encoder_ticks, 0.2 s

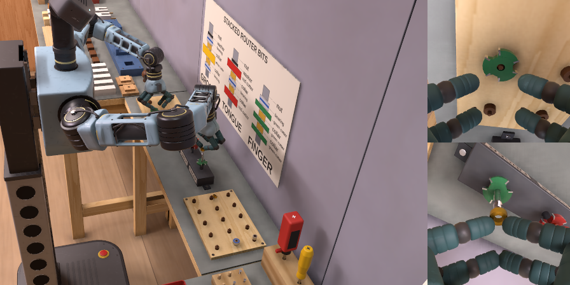R joints 111 40 -112 107 98 -68 -63, 481 -113 116, 14 11 -98, -60 80 0, 5, tips 19 -11 109, 19 11 109, -19 7 108, -19 -6 108. L joints 109 78 -123 121 -88 68 53, 400 286 38, 4 -17 -98, 98 22 0, 31, tips 19 23 109, 19 -24 109, -19 -23 109, -19 23 109. Torso joints 652. Base. Camera 6 -1347 1044, 31 76 -57, 94 -32 9
3309,2499,776,3266,3168,1269,1332,5,19,-11,109,19,11,109,-19,7,108,-19,-6,108,3287,2935,652,3421,1048,2818,2647,31,19,23,109,19,-24,109,-19,-23,109,-19,23,109,652,0,0,2048

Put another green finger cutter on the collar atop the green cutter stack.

3313,2506,768,3289,3133,1286,1358,0,19,-9,108,19,7,106,-19,4,107,-19,-4,107,3288,2935,652,3422,1048,2818,2647,31,19,23,109,19,-24,109,-19,-23,108,-19,23,108,652,0,0,2048
